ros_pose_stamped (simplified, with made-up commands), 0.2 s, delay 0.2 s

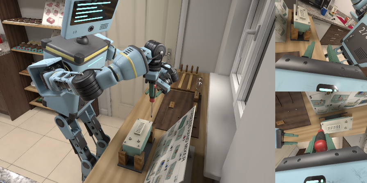R 534 -166 319, 0 3 -100, 3 -100 -3, 29. L 476 24 182, -46 -81 -35, -88 40 25, 42. Base. Camera 714 -910 760, -28 82 -50, 94 33 2
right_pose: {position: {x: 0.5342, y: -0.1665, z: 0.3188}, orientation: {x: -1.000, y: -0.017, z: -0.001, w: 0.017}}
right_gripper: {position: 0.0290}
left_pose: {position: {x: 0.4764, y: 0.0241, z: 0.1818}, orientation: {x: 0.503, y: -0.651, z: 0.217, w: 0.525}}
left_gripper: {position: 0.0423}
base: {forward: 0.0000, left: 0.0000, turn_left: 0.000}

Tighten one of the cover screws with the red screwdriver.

right_pose: {position: {x: 0.5370, y: -0.1696, z: 0.3210}, orientation: {x: -1.000, y: -0.027, z: 0.000, w: 0.004}}
right_gripper: {position: 0.0005}
left_pose: {position: {x: 0.4764, y: 0.0236, z: 0.1825}, orientation: {x: 0.503, y: -0.651, z: 0.217, w: 0.525}}
base: {forward: 0.0000, left: -0.0003, turn_left: 0.000}
